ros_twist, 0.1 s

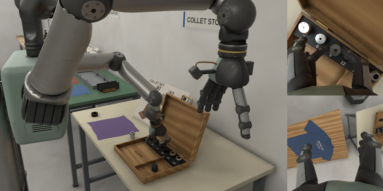R 481 -470 526, 0 0 -100, 0 100 0, 126, tips 0 -75 145, 23 74 147, 0 74 147, -23 74 147. L 609 222 60, 32 29 -90, 67 -75 0, 26, tips 0 23 144, 23 -78 145, 0 -20 146, -23 -82 144. Base. Camera 119 -951 788, 30 89 -34, 95 -32 -1

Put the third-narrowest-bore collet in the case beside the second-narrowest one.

right_twist: {linear: {x: 0.000, y: 0.000, z: 0.000}, angular: {x: 0.00, y: 0.00, z: 0.00}}
right_gripper: {position: 0.126}
right_thumb: {thumb_x: 0.000, thumb_y: 0.000, thumb_z: 0.000}
right_index: {index_x: 0.000, index_y: 0.000, index_z: 0.000}
right_middle: {middle_x: 0.000, middle_y: 0.000, middle_z: 0.000}
right_ring: {ring_x: 0.000, ring_y: 0.000, ring_z: 0.000}
left_twist: {linear: {x: 0.000, y: 0.000, z: -0.042}, angular: {x: 0.00, y: 0.00, z: 0.00}}
left_gripper: {position: 0.011}
left_thumb: {thumb_x: 0.000, thumb_y: 0.014, thumb_z: 0.010}
left_index: {index_x: 0.000, index_y: 0.000, index_z: 0.000}
left_middle: {middle_x: 0.000, middle_y: -0.025, middle_z: 0.015}
left_ring: {ring_x: 0.000, ring_y: 0.000, ring_z: 0.000}
cmd_vel: {linear: {x: 0.000, y: 0.000}, angular: {z: 0.00}}
